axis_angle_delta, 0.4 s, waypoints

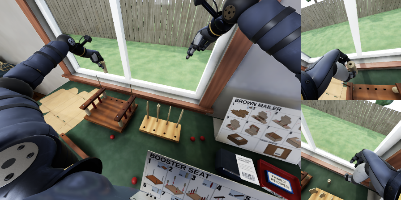R 646 73 491, -1 38 -92, 99 11 3, 25, tips 15 19 124, 15 74 125, 6 43 74, -10 40 66, -22 39 60. L 590 600 346, 17 -33 -93, -91 -42 -2, 11, tips 15 -28 124, 16 -64 125, 6 -45 63, -10 -42 56, -22 -42 51. Base. Head 24 46. Camera 124 34 681, 64 29 -71, 41 -91 0

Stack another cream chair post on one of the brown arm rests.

right position: 0.0 0.0 0.0; rotation: -0.57 -0.82 -0.02 0.7; gripper: 2.5; thumb: 0.0 0.0 0.0; index: 0.0 0.0 0.0; middle: 0.0 0.1 -0.1; ring: 0.0 0.0 0.0; little: 0.0 0.1 0.0
left position: -3.9 5.0 3.5; rotation: -0.04 -0.06 1.00 1.5; gripper: 0.0; thumb: 0.2 -2.0 -0.6; index: 0.2 1.7 -0.6; middle: 0.0 0.0 0.1; ring: -0.1 0.1 0.1; little: 0.0 0.0 0.0
base: 0.0 0.0 -0.1
head: 0.2 0.0
